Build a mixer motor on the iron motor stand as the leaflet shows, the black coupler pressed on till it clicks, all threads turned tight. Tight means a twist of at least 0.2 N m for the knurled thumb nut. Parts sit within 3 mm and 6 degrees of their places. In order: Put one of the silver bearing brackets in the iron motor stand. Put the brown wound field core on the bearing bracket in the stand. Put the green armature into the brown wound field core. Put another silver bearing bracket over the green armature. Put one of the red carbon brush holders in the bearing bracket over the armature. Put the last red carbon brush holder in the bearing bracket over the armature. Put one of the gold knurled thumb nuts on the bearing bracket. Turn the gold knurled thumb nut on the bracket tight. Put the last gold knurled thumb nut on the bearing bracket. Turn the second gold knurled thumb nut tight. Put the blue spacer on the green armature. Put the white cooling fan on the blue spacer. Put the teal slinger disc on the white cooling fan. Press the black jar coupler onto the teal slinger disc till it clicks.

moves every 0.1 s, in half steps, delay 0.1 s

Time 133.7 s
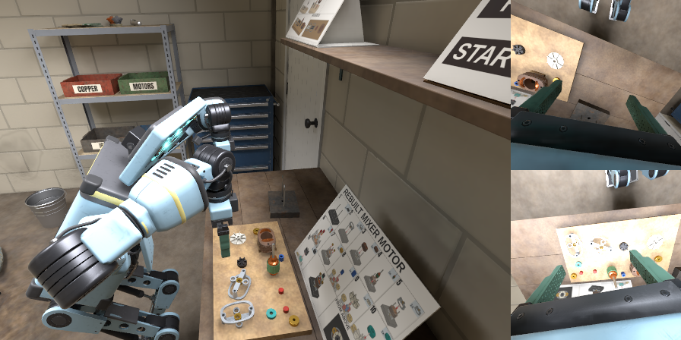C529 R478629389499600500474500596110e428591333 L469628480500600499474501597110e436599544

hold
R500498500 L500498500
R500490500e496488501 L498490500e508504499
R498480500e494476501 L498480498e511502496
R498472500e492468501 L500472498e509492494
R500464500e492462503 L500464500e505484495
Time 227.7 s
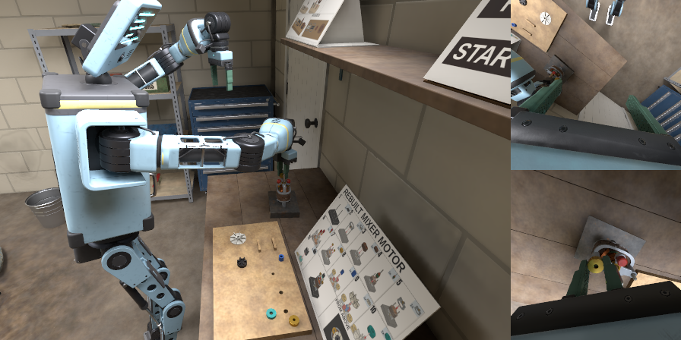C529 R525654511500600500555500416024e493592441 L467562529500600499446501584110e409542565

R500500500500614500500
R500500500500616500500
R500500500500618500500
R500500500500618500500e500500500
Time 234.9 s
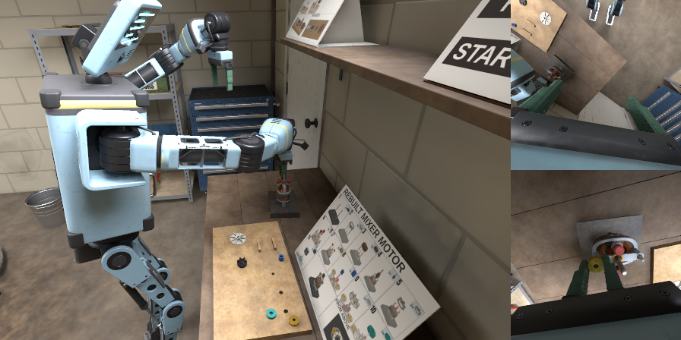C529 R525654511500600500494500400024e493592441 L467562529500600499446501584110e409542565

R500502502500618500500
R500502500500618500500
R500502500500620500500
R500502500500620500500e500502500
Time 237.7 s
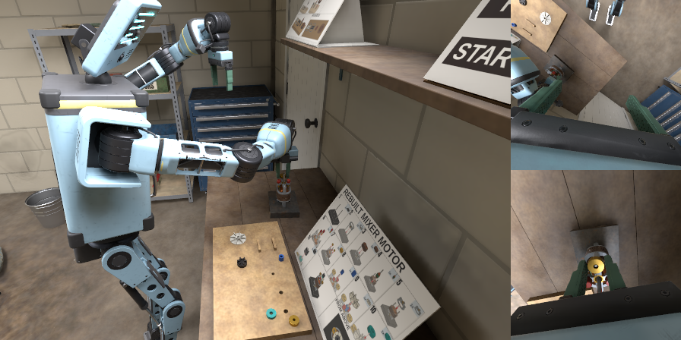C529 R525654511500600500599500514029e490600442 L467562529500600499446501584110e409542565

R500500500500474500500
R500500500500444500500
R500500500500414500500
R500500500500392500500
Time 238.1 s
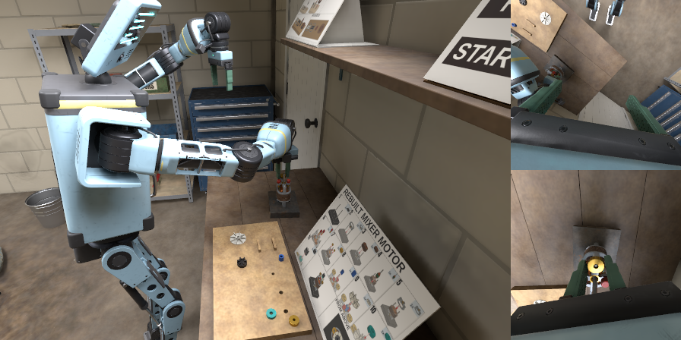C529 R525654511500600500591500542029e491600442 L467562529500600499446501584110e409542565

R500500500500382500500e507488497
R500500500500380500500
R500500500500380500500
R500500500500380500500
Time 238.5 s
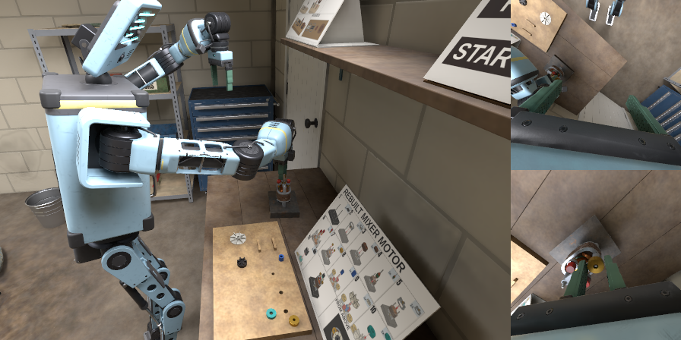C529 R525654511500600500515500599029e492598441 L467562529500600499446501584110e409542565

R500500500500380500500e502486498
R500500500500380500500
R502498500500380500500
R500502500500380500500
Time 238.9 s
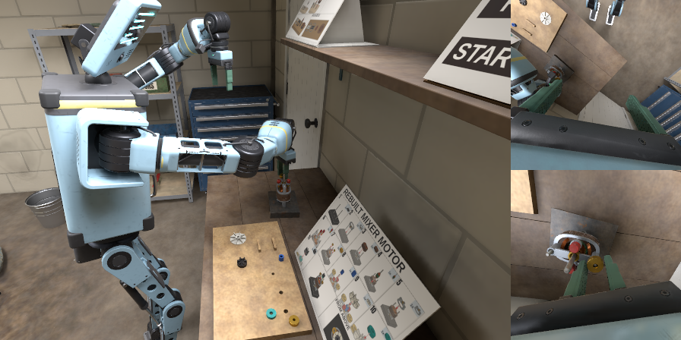C529 R525654511500600500441500581029e492596441 L467562529500600500446501584110e409542565

R500500500500380500500
R500500498500380500500e504488499
R500500500500380500500
R500500500500380500500
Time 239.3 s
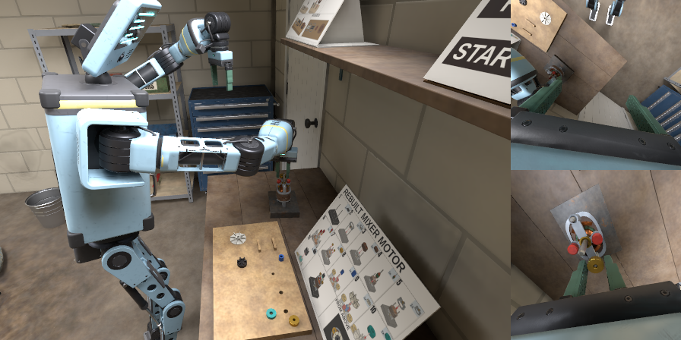C529 R525654511500600500400500505029e492594441 L467562529500600499446501584110e409542565

R498500502500380500500
R500500500500380498500
R500500500500382498500e502490498
R500500500500384500500
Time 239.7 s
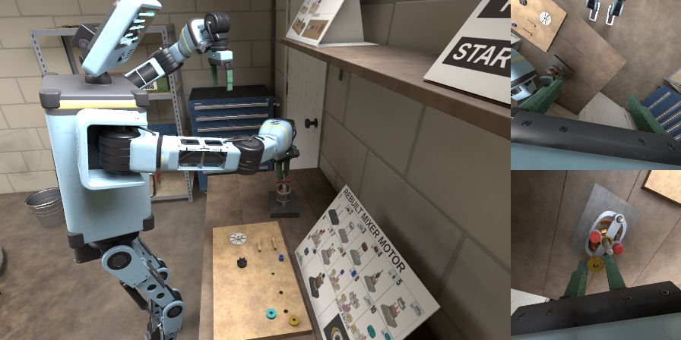C529 R525654511500600500434500425029e493593441 L467562529500600499446501584110e409542565

R500498500500384500500
R500502500500386500500
R502500500500386500500
R500500502500386500500e502490500
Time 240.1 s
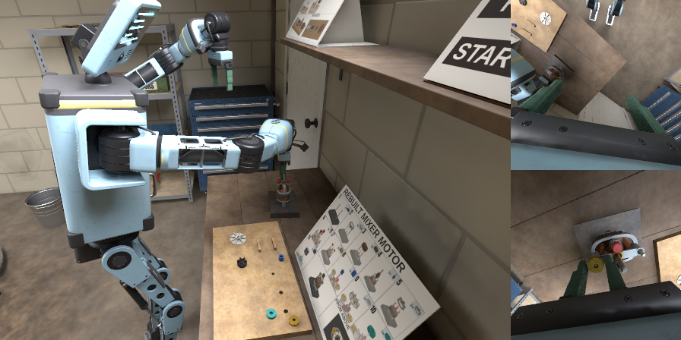C529 R525655511500600500513500401029e493592441 L467562529500600499446501584110e409542565

R500500500500396500500
R500500498500414500500
R500498500502444500500
R500500500502476500500
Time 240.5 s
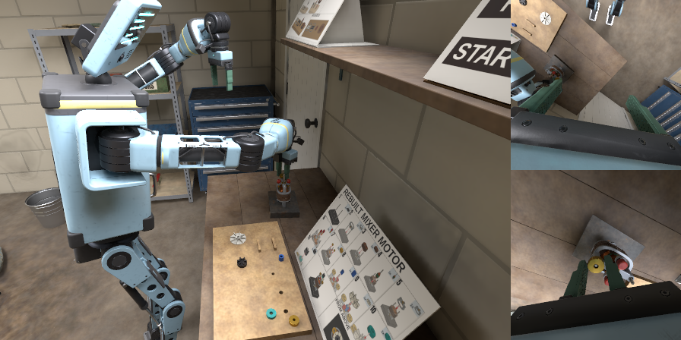C529 R525654511500600500574500433029e493591441 L467562529500600499446501584110e409542565

R500500500500494500500
R500500500
R500500500500500500483
hold
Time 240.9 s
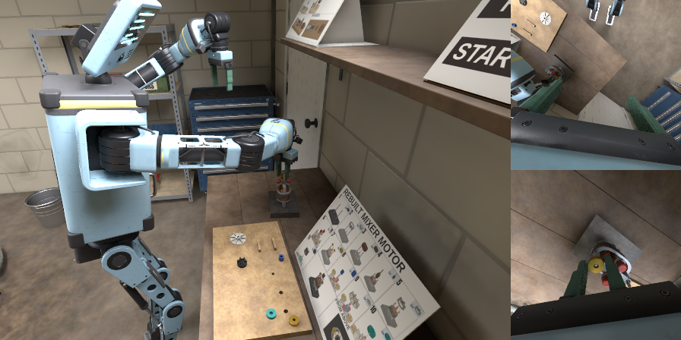C529 R525654511500600500578500438028e493591441 L467562529500600499446501584110e409542565

R500500500
hold
hold
R500500502500520500500
R500500502500552500500
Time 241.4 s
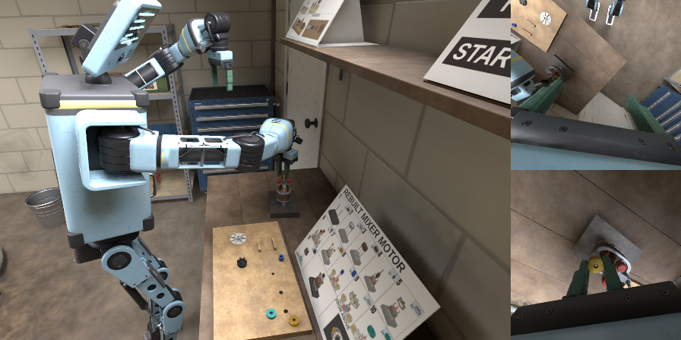C529 R525654511500600500575500433024e493591441 L467562529500600499446501584110e409542565

R500500500500580500500
R500500500500600500500e500498500
R500500500500612500500
R500500500500614500500
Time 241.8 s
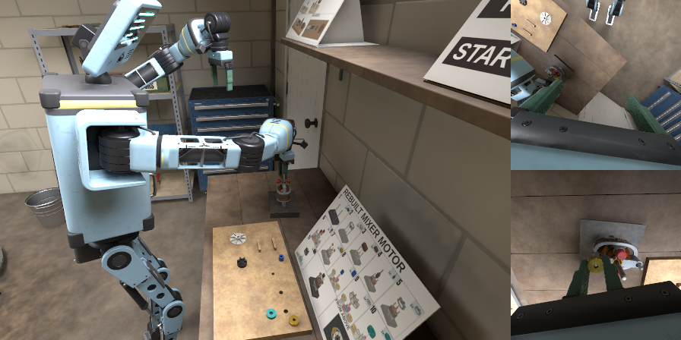C529 R525654511500600500514500401024e493591441 L467562529500600500446501584110e409542565

R500500502500614502500
R500500500500614502500
R500500500500616500500e500502500
R500500500500618500500
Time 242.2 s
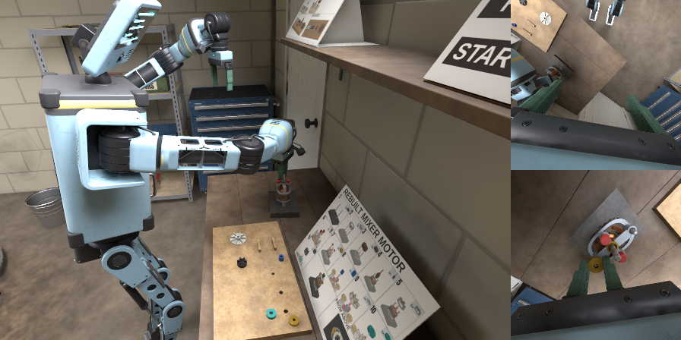C529 R525654511500600500443500418024e493593441 L467562529500600499446501584110e409542565

R500500500500620500500
R500500500500620500500
R500500500500620502500e500502502
R500500500500620502500
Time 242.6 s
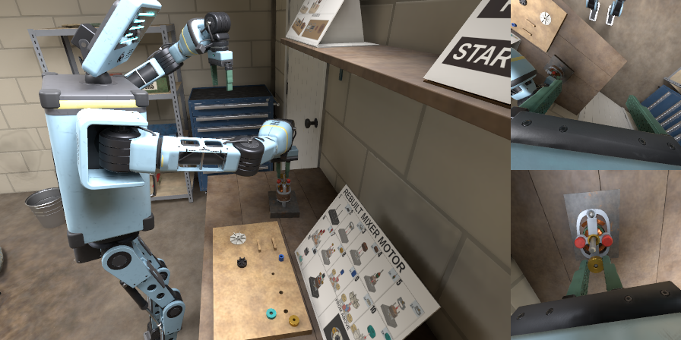C529 R525654511500600500400500503024e493594441 L467562529500600499446501584110e409542565

R500500500500620502500
R500500500500620502500
R500500500500620500500
R500500500500620500500e498504500
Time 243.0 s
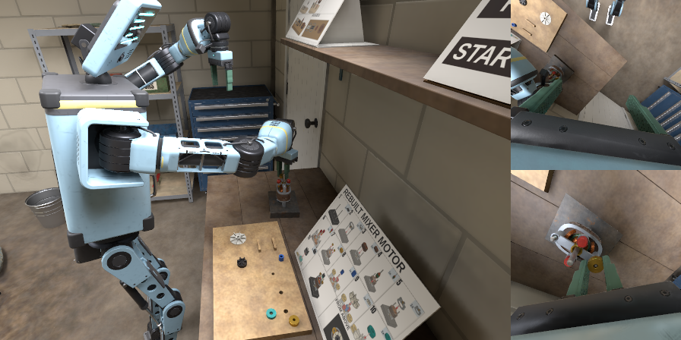C529 R525655511500600500431500573024e492596441 L467562529500600499446501584110e409542565

R500500500500622500500
R500500500500620500500
R500500500500620500500
R500502500500620500500e498506500
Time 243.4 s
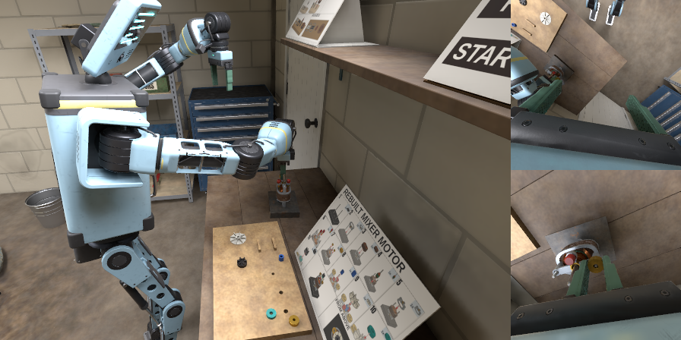C529 R525655511500600500525500597024e491598442 L467562529500600499446501584110e409542565

R498502500500620500500
R498502500500620500500
R500502500500614500500
R500502500500598500500
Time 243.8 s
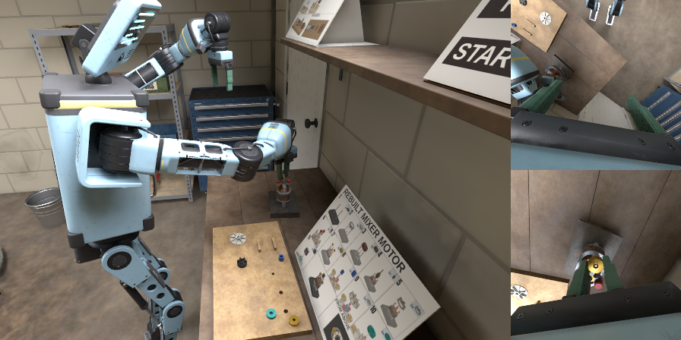C529 R525655511500600500586500551024e491599442 L467562529500600499446501584110e409542565

R500502500500572500500e500502500
R500502500500536500500
hold
hold
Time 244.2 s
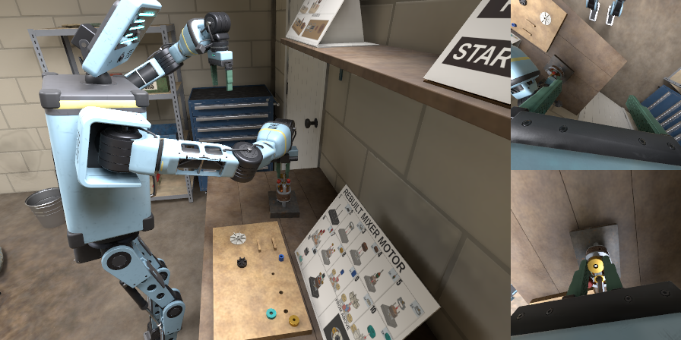C529 R525655511500600500599500511024e491600442 L467562529500600499446501584110e409543565

R500502500500500500510
R500502500500500500506
hold
R500498502
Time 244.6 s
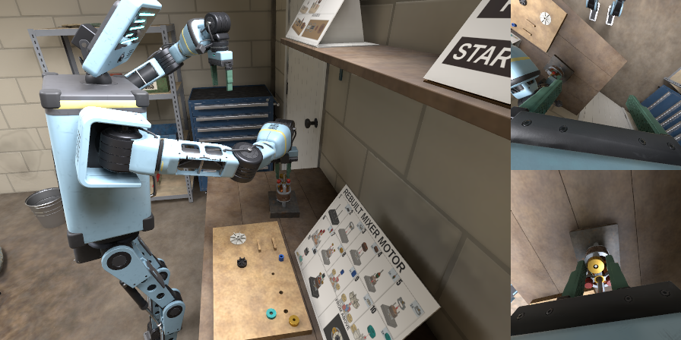C529 R525655511500600500599500510030e491600442 L467562529500600499446501584110e409543565

R500498500500498500500
R498498500500474500500
R500500500500442500500
R500500500500412500500
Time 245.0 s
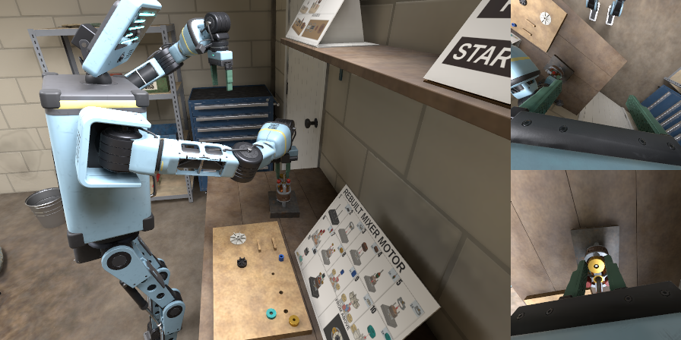C529 R525655511500600500595500531030e491600442 L467562529500600500446501584110e409542565

R500500500500392500500
R500498500500384500500e505486497
R500498500500380500500
R502498500500380500500
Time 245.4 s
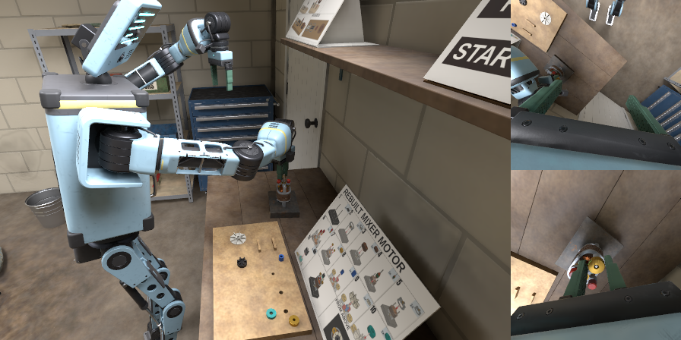C529 R525654511500600500551500586030e491598442 L467562529500600499446501584110e409542565

R500502500500380502500
R500500500500380500500
R500500500500380500500e505486497
R500498500500380500500
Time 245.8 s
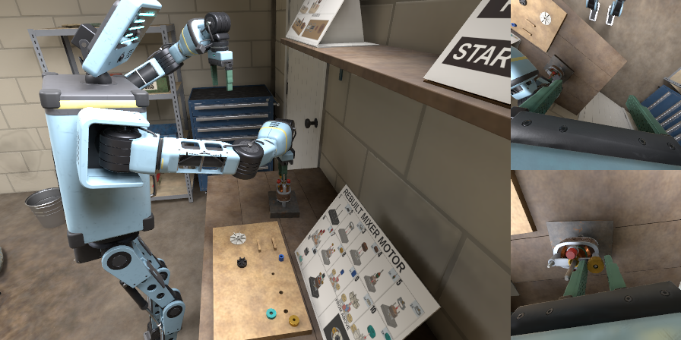C529 R525655511500600500454500589030e492596441 L467562529500600499446501584110e409542565

R502498500500380500500
R500500500500380500500
R500500500500380500500
R500500500500380500500e502488498
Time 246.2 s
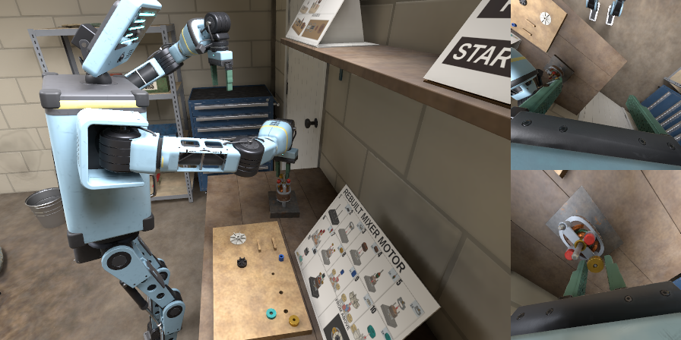C529 R525654511500600500402500520030e492595441 L467562529500600499446501584110e409542565

R500500500500380500500
R500500500500380500500
R500502500500380500500
R500500500500382500500
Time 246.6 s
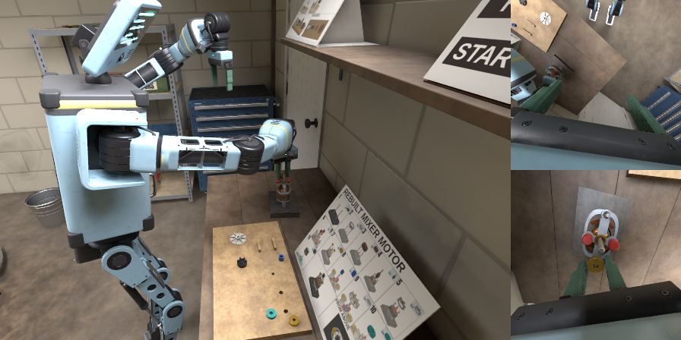C529 R525655511499600500417500445030e493593441 L467562529500600499446501584110e409542565

R500498500500384500500e502490498
R500500500500386500500
R500500500502386500500
R500500502502384500500
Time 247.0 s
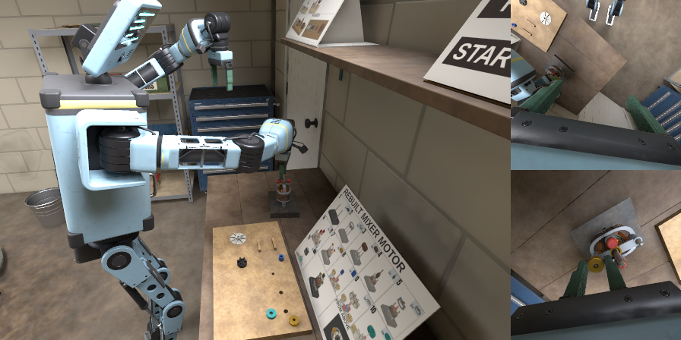C529 R525655511499600500498500400030e493592441 L467562529500600499446501584110e409542565

R500500500500384498500e502492500
R500500500500394498500
R500500500500410500500
R500500500500438500500
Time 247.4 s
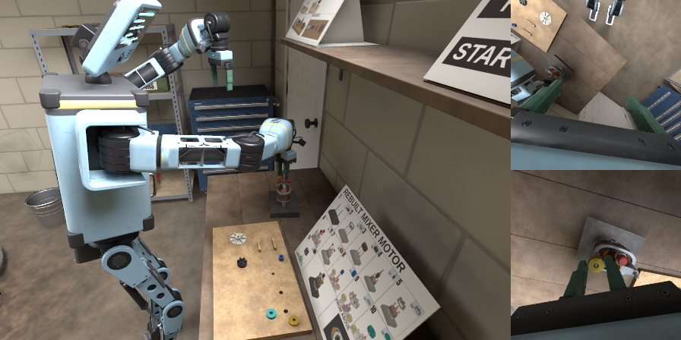C529 R525654511500600500564500423030e493591441 L467562529500600500446501584110e409542565

R500500500500470500500
hold
hold
hold
R500500500500502500482
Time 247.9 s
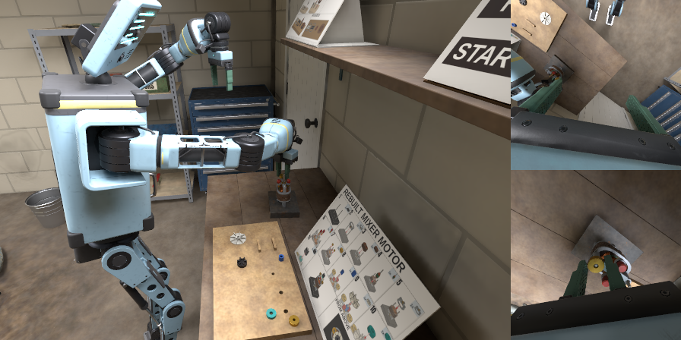C529 R525654511500600500578500438030e493591441 L467562529500600499446501584110e409542565

hold
hold
hold
R500500500500516500500
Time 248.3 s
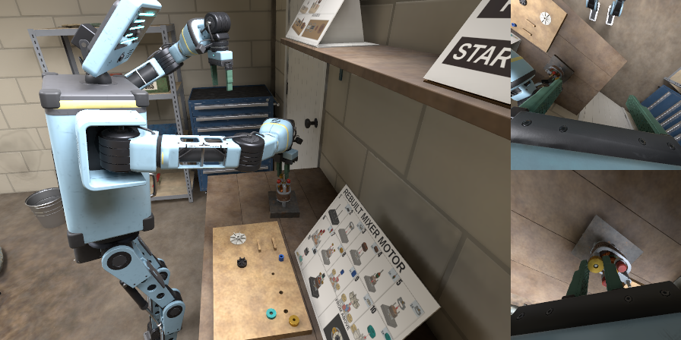C529 R525654511500600500578500437024e493591441 L467562529500600499446501584110e409542565

R500500500500548500500
R500500500500578500500e500498500
R500500500500600500500
R500500500500610500500
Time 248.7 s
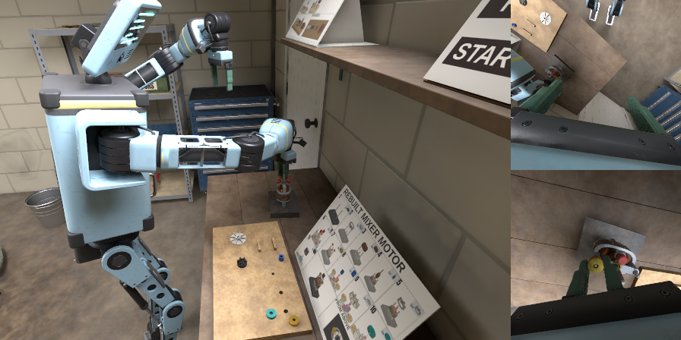C529 R525654511500600500545500411024e493591441 L467562529500600500446501584110e409542565

R500500500500614500500
R500500500500614500500
R500500502500614502500e500500500
R500500502500614502500
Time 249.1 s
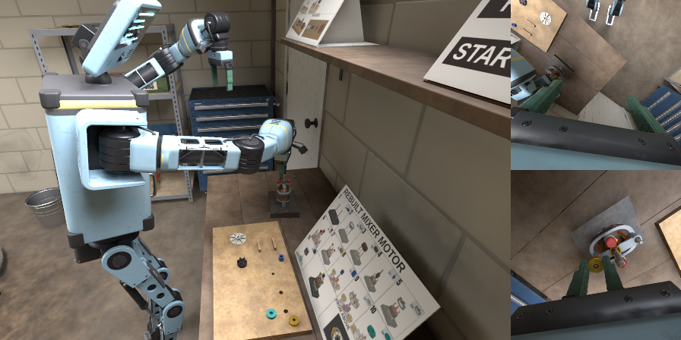C529 R525655511500600500454500411024e493592441 L467562529500600499446501584110e409542565

R500500500500618500500
R500500500500620500500
R500500500500620500500
R500500500500620500500e497502504
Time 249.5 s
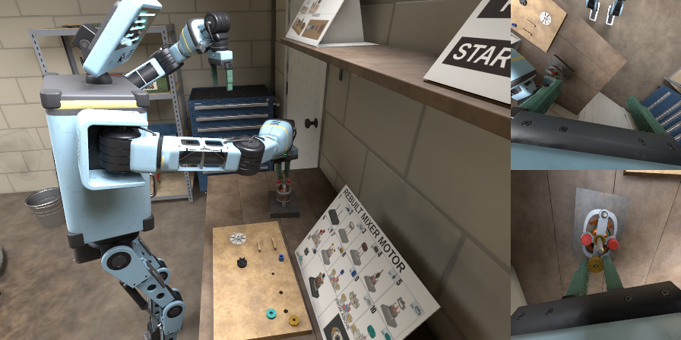C529 R525655511500600500402500480024e493594441 L467562529500600499446501584110e409543565

R500500502500620500500
R500500502500620500500
R500500500500620500500
R500500500500620502500e500504500
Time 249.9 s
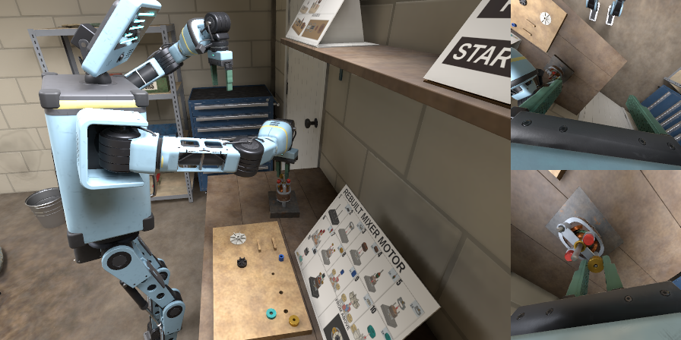C529 R525655511500600500416500555024e492595441 L467562529500600499446501584110e409542565

R500500500500620502500
R500502500500620500500
R500502500500620500500
R500502500500616500500e498506500
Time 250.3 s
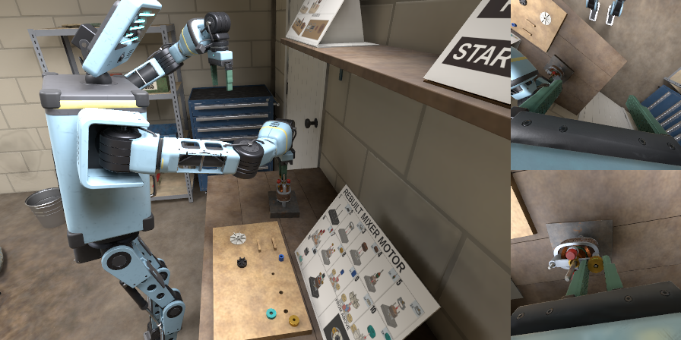C529 R525655511500600500501500600024e492597441 L467562529500600500446501584110e409542565

R500502500500600500500
R500502500500584500500
R500502500500572500500
R500502500500564500500
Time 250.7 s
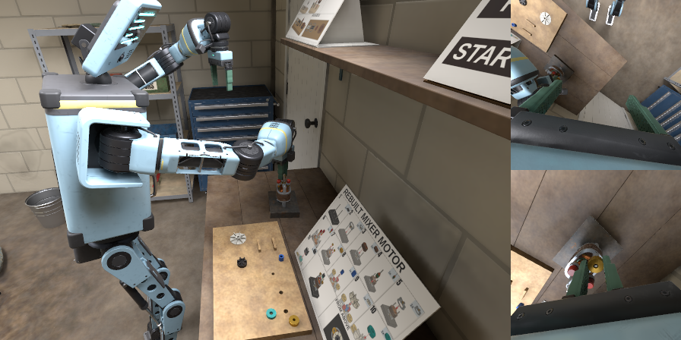C529 R525655511500600500557500582024e491598442 L467562529500600499446501584110e409542565

R500502500500556500500
R500500500500550500500
R500500500500542500500
R500500500500532500500
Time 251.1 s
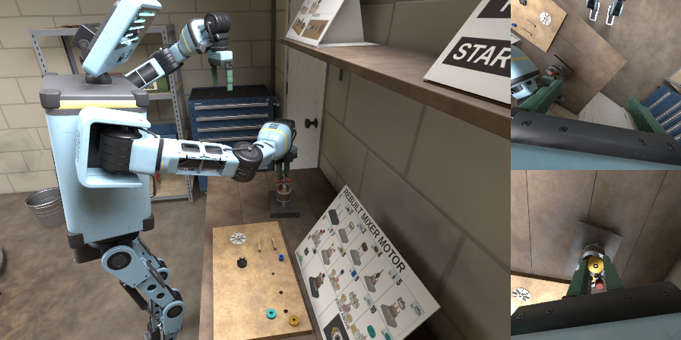C529 R525655511500600500585500553024e491600442 L467562529500600499446501584110e409543565

Re500494500
R500500500500506500500
hold
hold
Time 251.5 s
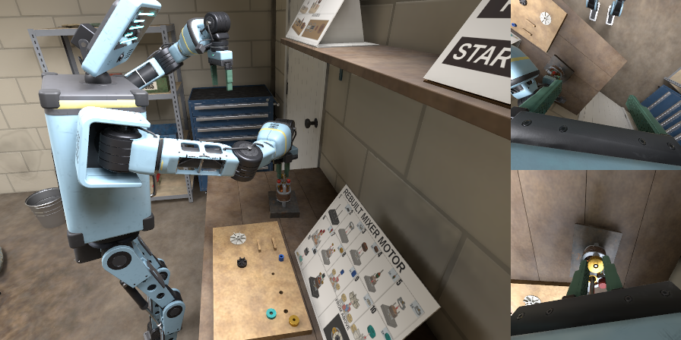C529 R525655511500600500590500544024e491599442 L467562529500600500446501584110e409542565

R500500500500502500510
R500500500500500500506
hold
hold
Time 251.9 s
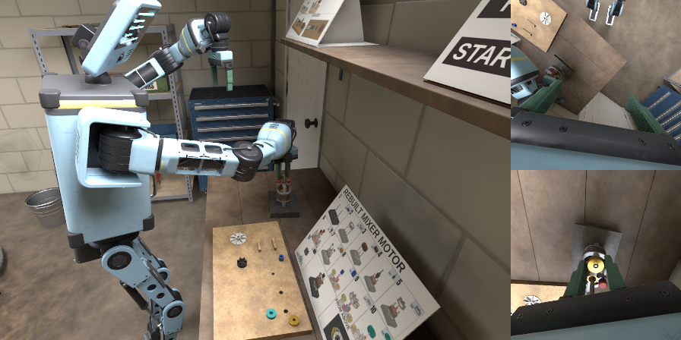C529 R525655511500600500590500544030e491599442 L467562529500600499446501584110e409542565

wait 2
R500494500
R498476500
R498456500
R500444498
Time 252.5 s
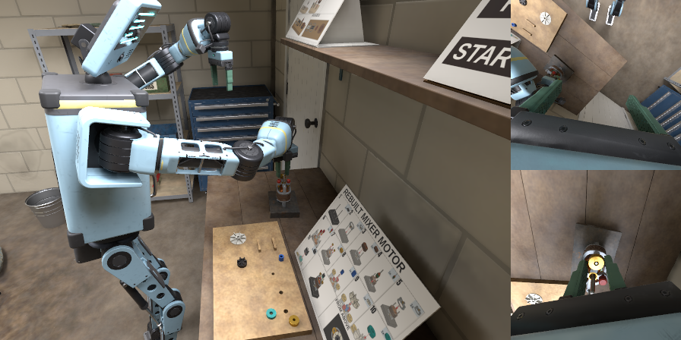C529 R525650511500600500590500544030e492597441 L467562529500600499446501584110e409542565

R500444486500498500500
R500458458500490500500
R498474429500482500500
R496490398500476502500e519504396
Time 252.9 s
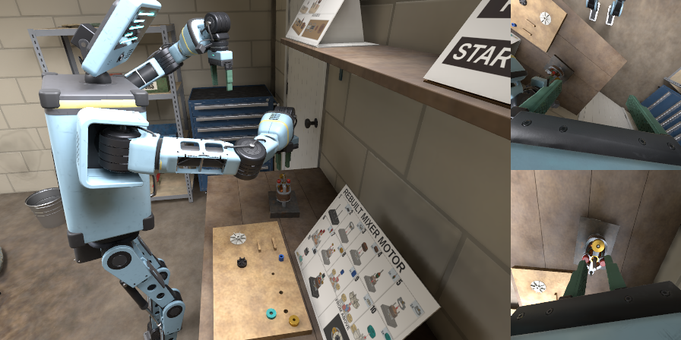C529 R525641505500600500587500549030e494595437 L467562529500600499446501584110e409542565

R497500380500472502500e514504377
R496508370498470500500
R494514370498468500500
R496516370500468502500
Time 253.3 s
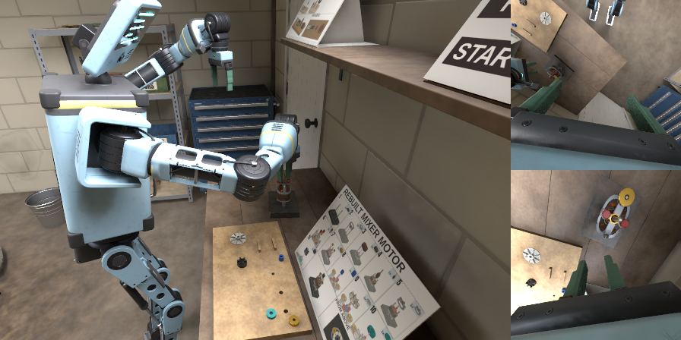C529 R524641480501600500575499566030e496596411 L467563529500600499446501584110e409543565

R496520370500468502500
R496522370500468502500
R494524372500470502500
R496524374498470500500
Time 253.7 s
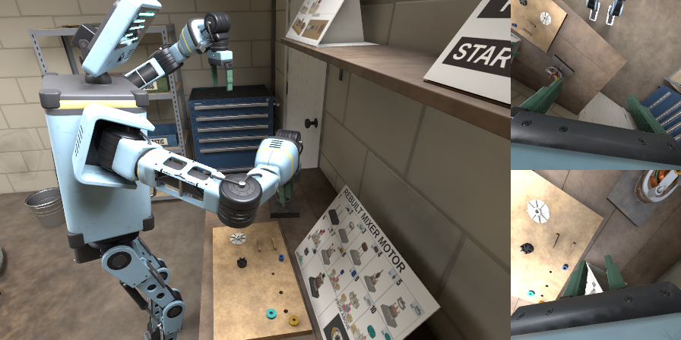C529 R524646448500600501555500583030e488594379 L467562529500600499446501584110e409542565

R496526374498468500500
R496528372500468500500
R496528374500470500500
R498530374500470500500
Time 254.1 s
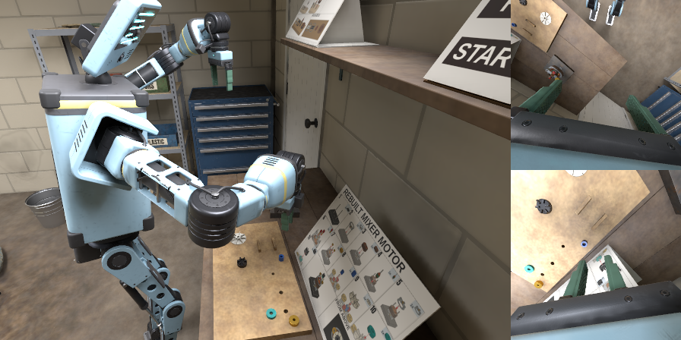C529 R523651424500600500537500593030e479589363 L467562529500600499446501584110e409542565

R498532376500470500500
R498534374500470500500
R496534376498470500500
R498536376498470500500
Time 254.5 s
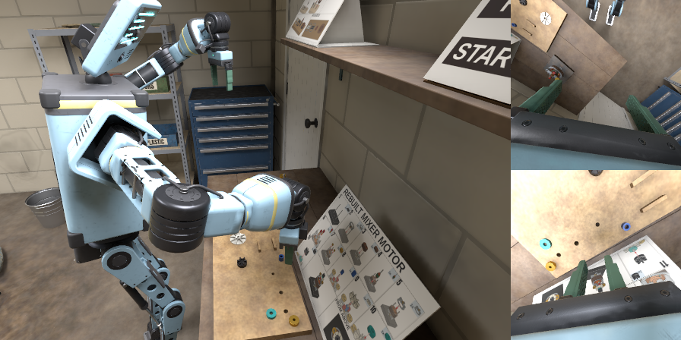C529 R522658397500600500515500599030e467579350 L467562529500600499446501584110e409542565

R497540382500472500500
R497540396500474500500
R498538415500478500500
R500530443500486500500
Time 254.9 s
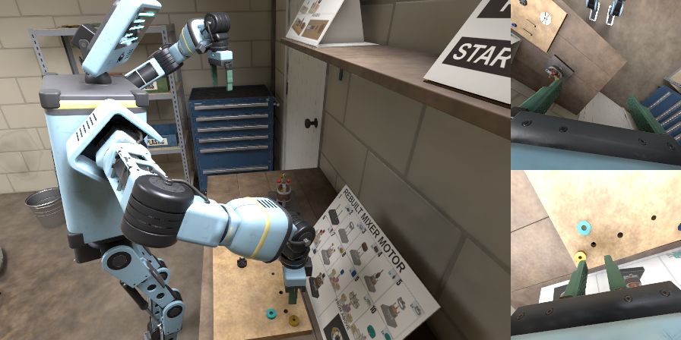C529 R521667373500600500495500600030e461572345 L467562529500600499446501584110e409542565

R501524468498492500500
R500516486
R499510494
R498504498500500500500
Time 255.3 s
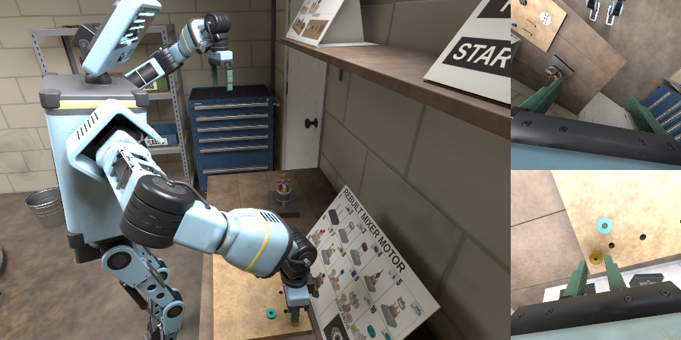C529 R521672367500600500490500599030e461572345 L467562529500600499446501584110e409542565

R500502500
hold
hold
hold
R504510501500500500508
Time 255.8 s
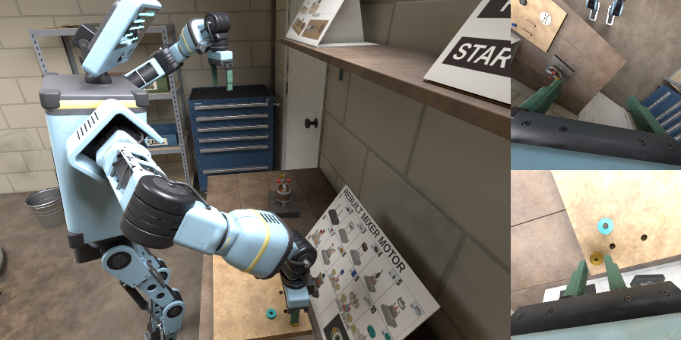C529 R521672366500600500490500599030e461572345 L467562529500600499446501584110e409542565

R508520501
R508528501
R504528501
R502524500
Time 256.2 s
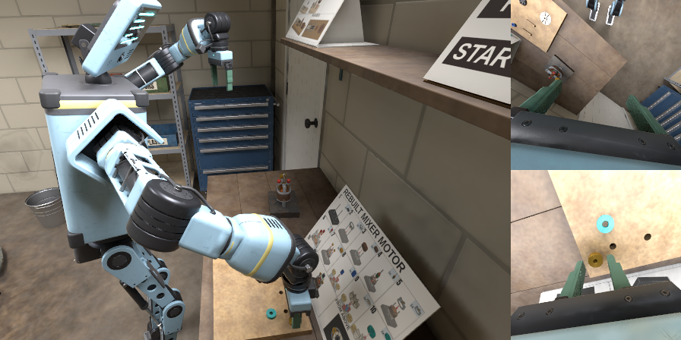C529 R523677367500600500490500599038e463576347 L467562529500600499446501584110e409542565

R500518500
R500512500
hold
hold
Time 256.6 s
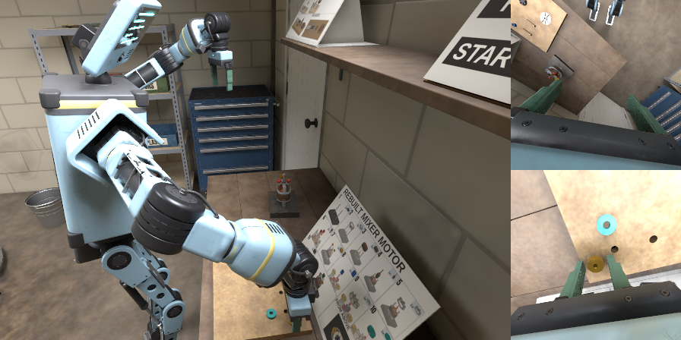C529 R523680367500600500490500599038e464577347 L467562529500600499446501584110e409542565

hold
R500498500500500500474
hold
hold
hold
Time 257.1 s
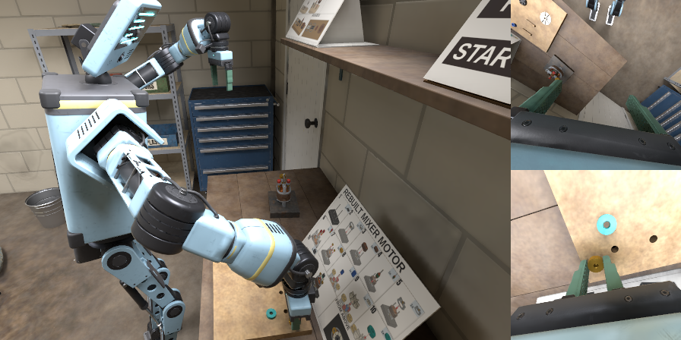C529 R522680367500600500490500599025e464577347 L467562529500600499446501584110e409542565

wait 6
R499490504500496500500
R500474512500492500500
R501454535500478500500
R499442564500460500500
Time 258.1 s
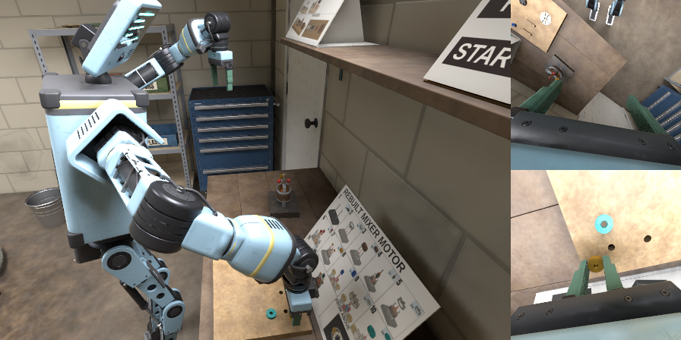C529 R523676369500600500485500599024e463576347 L467562529500600500446501584110e409542565

R501438591498444500500
R503440607498432500500
R502444615500426502500
R501448619500424502500
